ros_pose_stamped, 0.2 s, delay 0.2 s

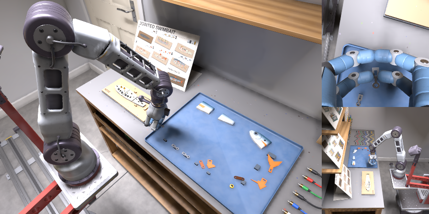R 656 -118 68, -6 21 -98, 96 29 0, 0, tips 18 -7 130, 18 6 130, -18 11 131, -18 -11 131. Base. Camera 290 -616 806, 44 54 -72, 70 -71 -9
pose: {position: {x: 0.6562, y: -0.1183, z: 0.0677}, orientation: {x: -0.593, y: -0.798, z: -0.066, w: 0.089}}
gripper: {position: 0.0000}
thumb: {thumb_x: 0.0184, thumb_y: -0.0071, thumb_z: 0.1301}
index: {index_x: 0.0184, index_y: 0.0058, index_z: 0.1301}
middle: {middle_x: -0.0184, middle_y: 0.0108, middle_z: 0.1309}
ring: {ring_x: -0.0184, ring_y: -0.0109, ring_z: 0.1306}
base: {forward: 0.0000, left: 0.0000, turn_left: 0.000}

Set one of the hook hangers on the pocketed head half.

pose: {position: {x: 0.6734, y: -0.0208, z: 0.0698}, orientation: {x: -0.264, y: -0.958, z: -0.030, w: 0.111}}
gripper: {position: 0.0005}
thumb: {thumb_x: 0.0184, thumb_y: -0.0055, thumb_z: 0.1292}
index: {index_x: 0.0184, index_y: 0.0034, index_z: 0.1286}
middle: {middle_x: -0.0184, middle_y: 0.0067, middle_z: 0.1287}
ring: {ring_x: -0.0184, ring_y: -0.0064, ring_z: 0.1284}
base: {forward: -0.0001, left: 0.0000, turn_left: 0.000}
